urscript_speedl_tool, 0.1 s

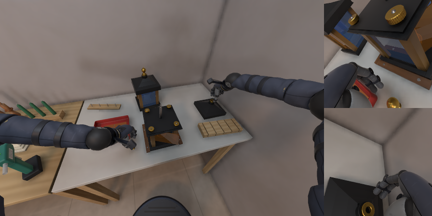R 353 476 581, 0 100 0, 17 0 98, 49, tips 15 15 124, 24 79 125, 6 79 125, -10 40 66, -21 39 60. L -160 513 279, 0 100 0, -26 0 -97, 40, tips 15 -20 124, 24 -74 126, 6 -74 125, -10 -40 66, -22 -39 59. Base. Head 0 45. Camera 590, 0 70 71, 100 0 0

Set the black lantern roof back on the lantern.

speedl(in_tool([0.004, 0.000, 0.094, 0.00, 0.00, 0.00]), a=5) # right
rq_move(124) # right
set_thumb([0.000, 0.000, 0.000]) # right
set_index([0.000, 0.000, 0.000]) # right
set_middle([0.000, 0.000, 0.000]) # right
set_ring([0.000, 0.000, 0.000]) # right
set_little([0.000, 0.000, 0.000]) # right
speedl(in_tool([0.000, 0.000, 0.000, 0.00, 0.00, 0.00]), a=5) # left
rq_move(150) # left
set_thumb([0.000, 0.000, 0.000]) # left
set_index([0.000, 0.000, 0.000]) # left
set_middle([0.000, 0.000, 0.000]) # left
set_ring([0.000, 0.000, 0.000]) # left
set_little([0.000, 0.000, 0.000]) # left
set_base([0.000, 0.000, 0.00])
set_head([0.00, 0.00])
